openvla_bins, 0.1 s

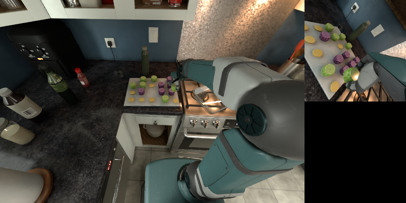R 143 -94 696, 14 60 78, -24 -75 62, 25, tips 15 19 124, 15 74 125, 6 44 64. Base. Head 0 50. Camera 1539, 0 -64 -77

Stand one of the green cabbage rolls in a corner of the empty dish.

146 134 123 128 134 136 26 128 128 128 128 128 128 128 128 128 128 128 128 128 128
